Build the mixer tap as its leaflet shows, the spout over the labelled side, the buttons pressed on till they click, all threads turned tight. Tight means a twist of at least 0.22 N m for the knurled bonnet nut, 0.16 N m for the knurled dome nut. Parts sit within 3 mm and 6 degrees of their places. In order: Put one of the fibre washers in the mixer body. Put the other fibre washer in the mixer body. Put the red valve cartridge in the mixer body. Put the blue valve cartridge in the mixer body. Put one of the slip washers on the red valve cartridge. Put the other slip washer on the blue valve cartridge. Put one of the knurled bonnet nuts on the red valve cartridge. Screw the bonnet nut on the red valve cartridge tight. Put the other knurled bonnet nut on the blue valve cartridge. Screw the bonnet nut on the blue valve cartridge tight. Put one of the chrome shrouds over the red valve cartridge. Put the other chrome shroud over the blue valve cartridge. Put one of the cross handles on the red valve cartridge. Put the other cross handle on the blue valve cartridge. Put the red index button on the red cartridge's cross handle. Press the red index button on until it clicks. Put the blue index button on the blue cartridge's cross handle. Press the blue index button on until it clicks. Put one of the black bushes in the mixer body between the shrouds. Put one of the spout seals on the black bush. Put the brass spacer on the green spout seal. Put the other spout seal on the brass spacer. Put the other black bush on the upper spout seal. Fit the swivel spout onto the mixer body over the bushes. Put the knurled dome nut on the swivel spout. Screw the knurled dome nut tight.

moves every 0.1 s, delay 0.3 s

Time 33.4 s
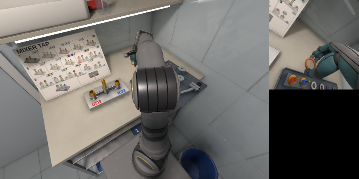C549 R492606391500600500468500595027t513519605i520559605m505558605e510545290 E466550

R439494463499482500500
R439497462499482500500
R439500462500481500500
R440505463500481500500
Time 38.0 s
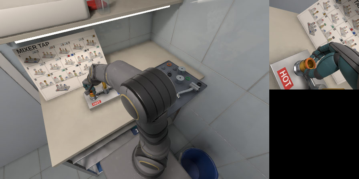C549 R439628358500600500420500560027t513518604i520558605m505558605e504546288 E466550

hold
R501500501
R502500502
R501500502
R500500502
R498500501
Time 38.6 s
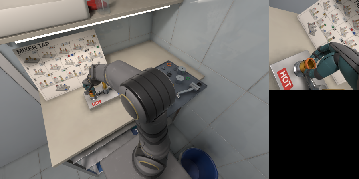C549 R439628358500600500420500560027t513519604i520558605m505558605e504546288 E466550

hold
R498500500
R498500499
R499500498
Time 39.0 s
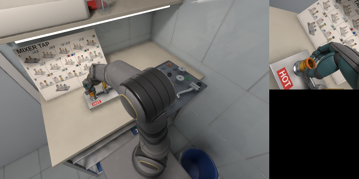C549 R439628358500600500420500560025t513519604i520558605m505556605e503546289 E466550

R500500498t500507499i500498500
R502500499t500507499
R503500501t500504499i500499500m500499500
hold
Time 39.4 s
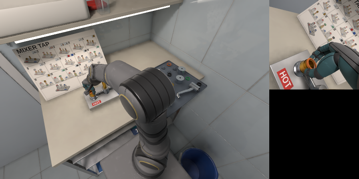C549 R438628358500600500420500560025t513519604i520557605m505557605e503546288 E466550

R502501503
R500501502i500497499m500497499
R499500501t500504499i500496499
Rt500506499m500497499
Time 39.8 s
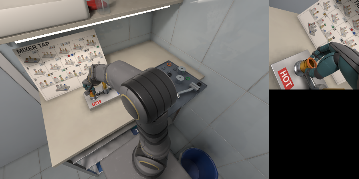C549 R439628358500600500420500560025t513520604i520558605m505558605e504546288 E466550

Rt499504500i499498500m500499500
hold
hold
hold
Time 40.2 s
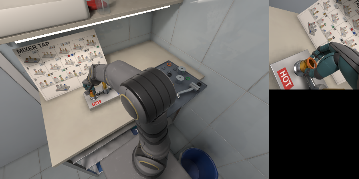C549 R439628358500600500420500560025t513520604i520558605m505557605e504546288 E466550

R500496501
R500491501
R500488501
R500487501t501504500i500498500m500498500
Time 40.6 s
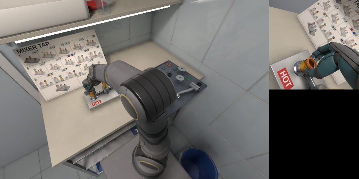C549 R439628358500600500420500560025t513520604i520558605m505557605e504546288 E466550

Rt501502500
Rt501502500i500498500m500498500
Rt500503500i501497500m500496500
Rt500503500i501496500m500495500
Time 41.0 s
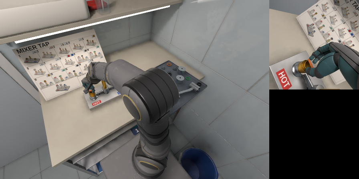C549 R439624358500600500420500560019t512524604i519556605m505556605e505545288 E466550

Rt500503500i500496500
Rt500503500i500496500m500495500
Rt500503500i500496500m500495500
Rt500503500i500496500m500495500
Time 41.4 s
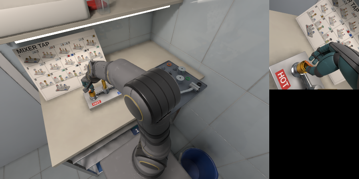C549 R439623358500600500420500560013t513527604i520552605m505551605e505545288 E466550

Rt500503500i500495500m500495500
Rt500496500i500505500m500507500
R500501501t500490500i500512500m500514500
R500502500t500484500i500516500m500518500
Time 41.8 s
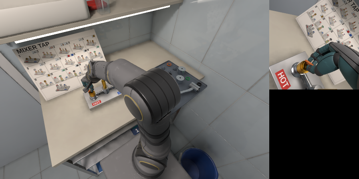C549 R439623358500600500420500560004t513530604i520548605m505546605e505545288 E466550

R500503500t500486500i500515500m500515500
R501503500i500509500
R501503500
R501504501
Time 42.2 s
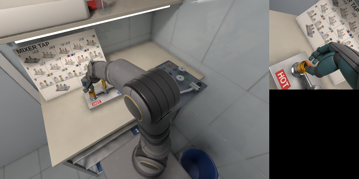C549 R439624358500600500420500560027t513520604i520559605m505559605e505545288 E466550

R500504500
R500504500
R500503500
R500503501
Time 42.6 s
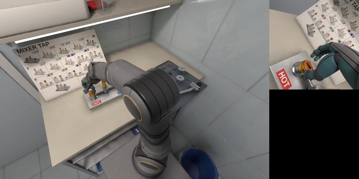C549 R439625358500600500420500560040t513513604i520565605m505566605e505546288 E466550

R500502501
R500502501
hold
hold
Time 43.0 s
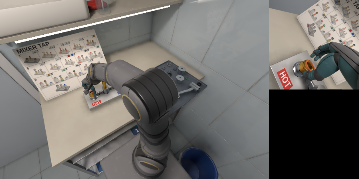C549 R439626358500600500420500560040t513513604i520565605m505566605e504546288 E466550

hold
R501502500
R501503500
R501504500
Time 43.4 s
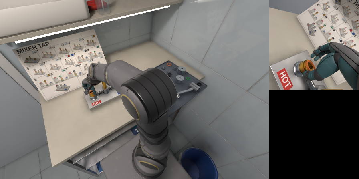C549 R439627358500600500420500560040t513513604i520565605m505566605e504546288 E466550

R501504500
R501504499
R501504499
hold
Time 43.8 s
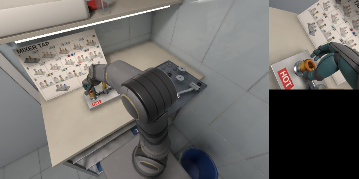C549 R439628358500600500420500560040t513513604i520565605m505566605e504546288 E466550

R502501500
hold
R501500500
hold
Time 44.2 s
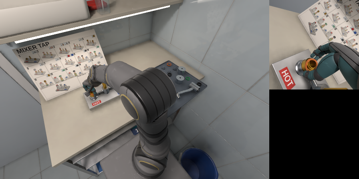C549 R439629357500600500420500560040t513513604i520565605m505566605e504546288 E466550

hold
hold
hold
R499501502t500497500i500503500m500503500
